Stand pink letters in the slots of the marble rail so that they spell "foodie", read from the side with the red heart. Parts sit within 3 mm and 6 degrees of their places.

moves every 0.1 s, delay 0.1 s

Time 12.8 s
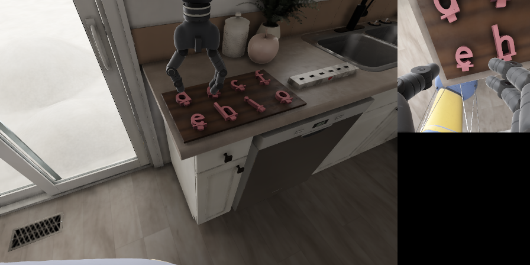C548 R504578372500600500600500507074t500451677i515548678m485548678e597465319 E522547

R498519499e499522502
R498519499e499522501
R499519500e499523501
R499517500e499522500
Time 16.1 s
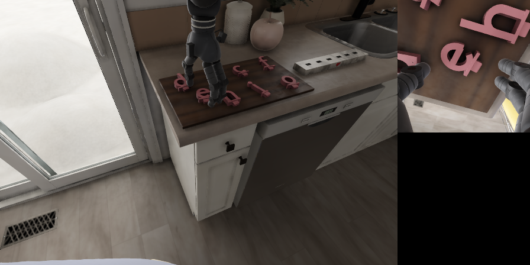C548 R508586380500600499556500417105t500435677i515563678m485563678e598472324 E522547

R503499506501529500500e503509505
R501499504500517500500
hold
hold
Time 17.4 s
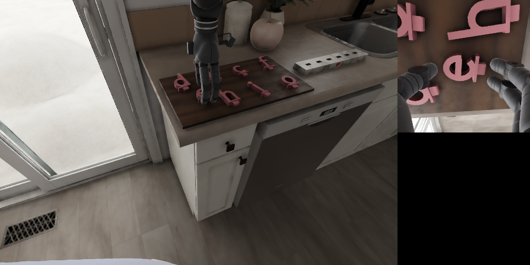C548 R510588382500600500524500403079t500447677i515549678m485549678e599475325 E522547

R498504500t500501500i500499500m500499500
R498505500t500505499i500497499m500497499
R499505500t500505500i500498500m500498500
R499504499
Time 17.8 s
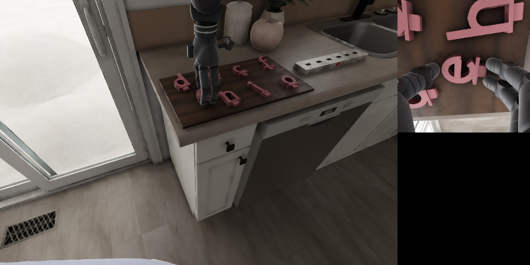C548 R509590382500600500524500403070t500451677i515543678m485543678e599476326 E522547

R499502499t500502500
Rt500505499i500496500m500495500
Rt500509498i500493499m500492499
Rt500510498i500492499
Rt500510499i500491499m500491499
R499501500501500500500
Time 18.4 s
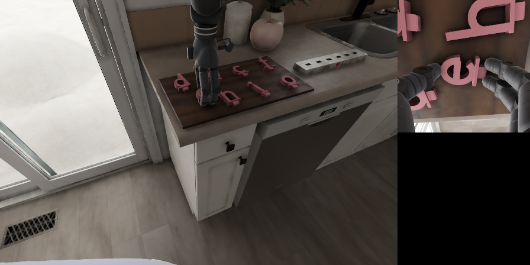C548 R509591382500600500525500403065t500454676i515541678m485542678e599477327 E522547

Rt500509499i500492499
Rt500508499
R499501499i500493499m500492499
R496501496t500507499
R492500492m500493499
R490499489
R490499489
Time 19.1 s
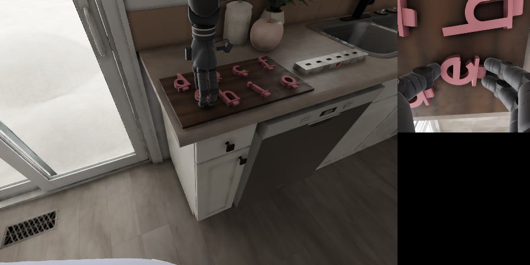C548 R508591380500600500525500403065t500454676i515541678m485541678e599477326 E522547

R494499493
hold
hold
R499498499t500506500i500496500m500495500
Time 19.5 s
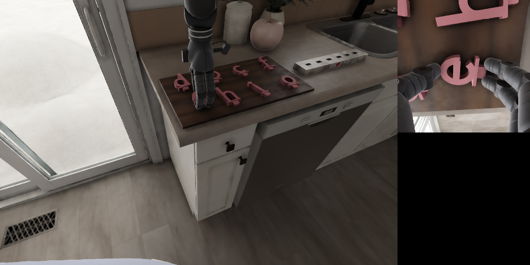C548 R506591378500600500525500403065t500454676i515541678m485541678e599476327 E522547

Rt500502500i500499500m500498500
R498495499t500499500i500501500m500501500
R498493500500498500500t500498500i500502500m500502500
R498487501500490499500t500497500i500503500m500503500
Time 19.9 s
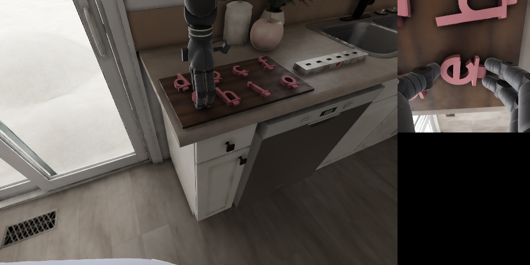C548 R506590378500600500525500403067t500452677i515542678m485542678e599476326 E522547

R498484502500480499500t500496500i500504500m500504500
R497489503500469500500t500497500i500507500m500507500e492485492
R498497503500460500500e491486493
R498499504500456500500
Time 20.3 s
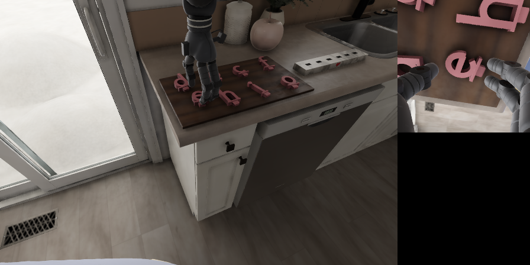C548 R506586379500600500557500418076t500449677i515547678m485547678e596471324 E522547

R497500504500456500500
R497500505501455500500
R497500504501456500500
R497499503500461500500e488488494
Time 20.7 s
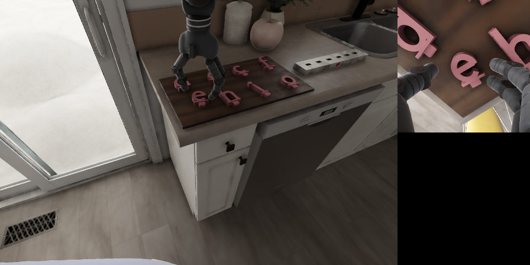C548 R505586381500600500595500470078t500449677i515549678m485549678e592465321 E522547

R498499503500469500500
R498500502500482500500
hold
hold
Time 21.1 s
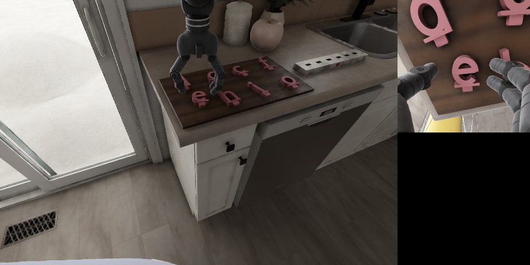C548 R504586383500600500600500507078t500449677i515549678m485550678e587461319 E522547

hold
hold
R499499499t500504500i500496500m500496500
R499501499t500512500i500488500m500488500
R499503499t500512500m500488500
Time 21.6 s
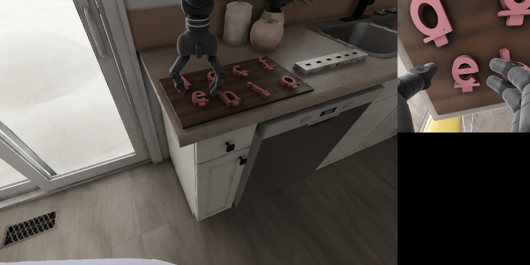C548 R504586383500600500600500507078t500449677i515549678m485549678e588461319 E522547

R499505499t500512500i500488500m500488500
R499505499t500512500i500488500m500488500
R499504499t500512500i500488500m500488500
R499504500500499500500t500503500i500498500m500498500
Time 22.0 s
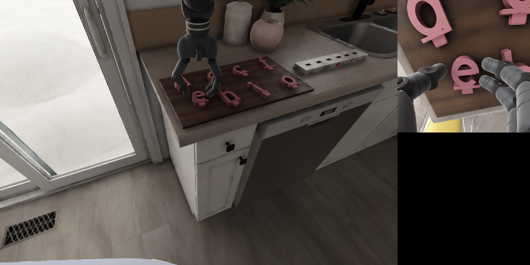C548 R504589382500600500600500507049t500464677i515535678m485535678e588463319 E522547

R499505500t500502500i500498500m500498500
R498505500t500502500i500499500m500498500
R498504499t500507498i500494499m500494499
R499504499t500510497i500493498m500492498
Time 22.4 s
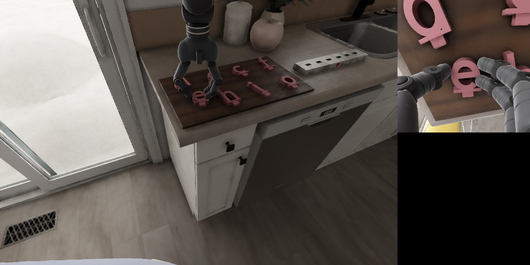C548 R504591382500600500600500508038t500469677i515530678m485530678e588464320 E522547

hold
Rt500509498i500494499
Ri500494499m500492499
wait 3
R499498499
R499492499501500500500
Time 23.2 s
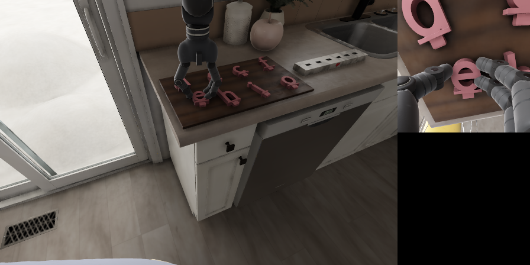C548 R504591383500600500600500508034t500472676i515528678m485528678e588464321 E522547

R504477501502500500500
R511465505503500501500
R529469513507499503500
R545481520512499504500
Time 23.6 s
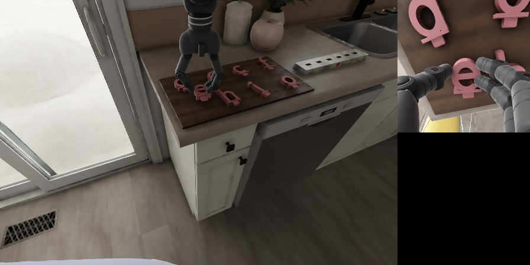C548 R507583383499600502600500508034t500472676i515528678m485528678e590460316 E522547

R555488523514499505500e556499474
R556489523514499505500
R555490522514499505500
R554491523515499504500
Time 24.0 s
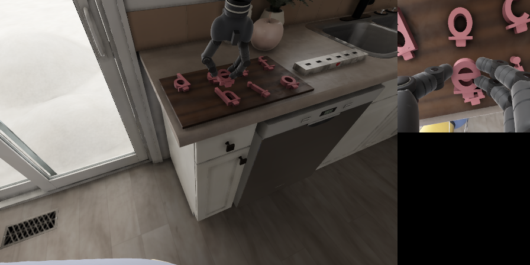C548 R531576395491597523599506510034t500472676i515528678m485528678e618459303 E522547

R554491523515499504500
R555491522515499505500e555517471
R556491522515499505500e555520469
R555491522515499505500e553524470
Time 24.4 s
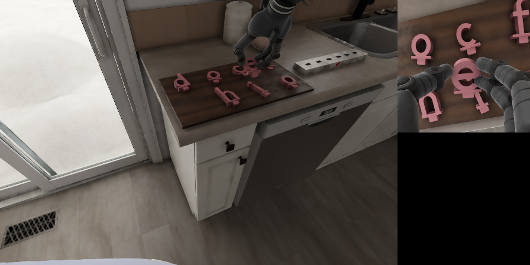C548 R551574404485591540599510513034t500472676i515528678m485528678e635463294 E522547

R555492522515499505500e552529470
R556493521515499505500e550532469
R556494521515499505500
R556493521515499505500
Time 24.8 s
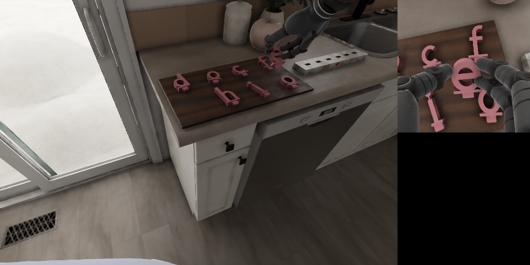C548 R578570415477578559597515518034t500472676i515528678m485528678e661477278 E522547

R556494521515499504500
R556494521515499504500e537539473
R555494521515498505500e534540474
R556494521515498506500e531542476
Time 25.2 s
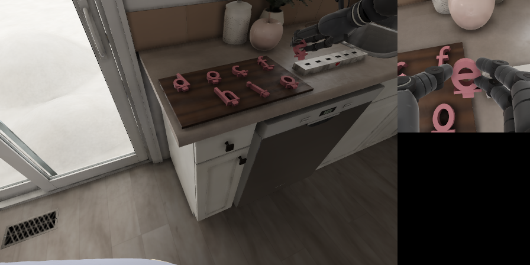C548 R598568424473565571596516522034t500472676i515528678m485528678e673488269 E522547

R557496521515499505500e527543480
R557496521515499505500e524543483
R557496521516499505500e520542488
R556496521516499505500e517541491
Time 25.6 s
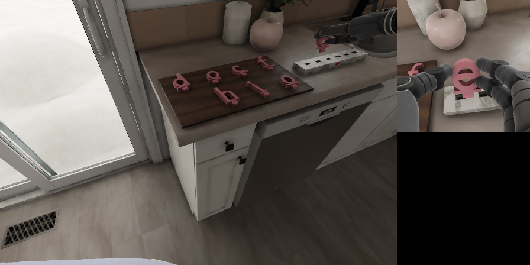C548 R623566434467547582594518528034t500472676i515528678m485528678e684504260 E522547

R556497521516499505500e513540497
R556497521515499506500
R556498521515499506500
R555499521516499505500
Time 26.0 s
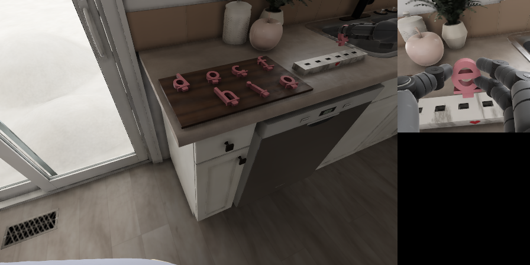C548 R650565444462523590592519534034t500472676i515528678m485528678e689523259 E522547

R554501521516499505500
R551504521515499505500
R536513517511499504500
R519519512507500502500
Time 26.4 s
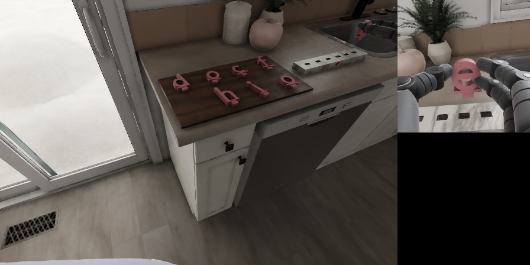C548 R673566453459503591590518539034t500472676i515528678m485528678e689539267 E522547

R506513506
hold
R497497499501500501500
hold
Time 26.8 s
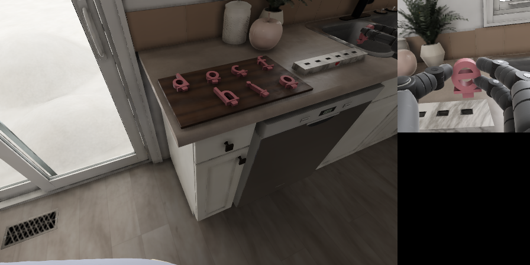C548 R676571455459499591590517540034t500472676i515528678m485528678e688543269 E522547

hold
hold
hold
R498497499
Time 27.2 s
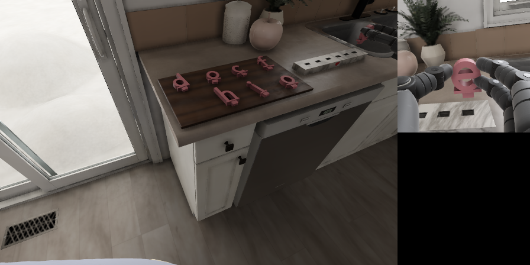C548 R676571455459498591590518540034t500472676i515528678m485528678e688544269 E522547

hold
R498497499
hold
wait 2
R497510498498501499500
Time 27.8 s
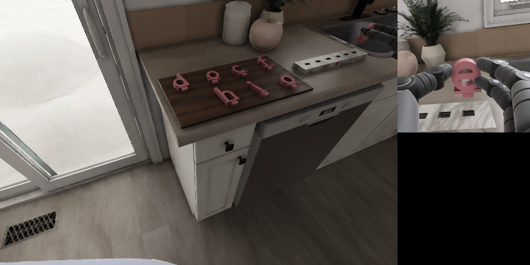C548 R676571455459498591590518540034t500472676i515528678m485528678e688544269 E522547

R496521497497502499500
R496516498498502499500
R498505499
hold
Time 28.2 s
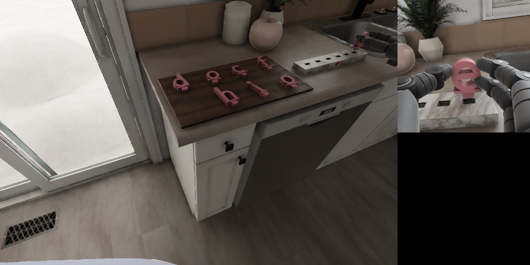C548 R675577454461501592591518538034t500472676i515528678m485528678e689544269 E522547

hold
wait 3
R498500500
R498501500
R498502499500501500500
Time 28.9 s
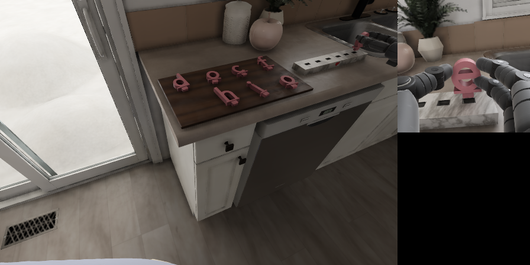C548 R675578455461501592591518538034t500472676i515528678m485528678e689545269 E522547

R499502499
R499503499
R498503500e498505506
R498502499e499505505
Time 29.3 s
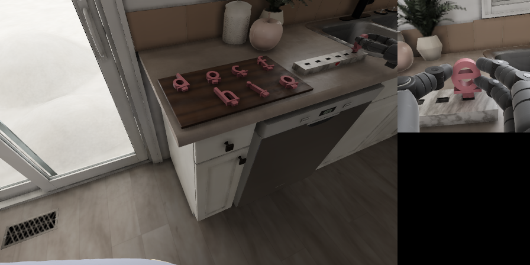C548 R675580454462501593591518537034t500472676i515528678m485528678e689545269 E522547

R498502499m500492497e499505505
R499503499e499506505
R499504500e498508505
R499504499e499507505
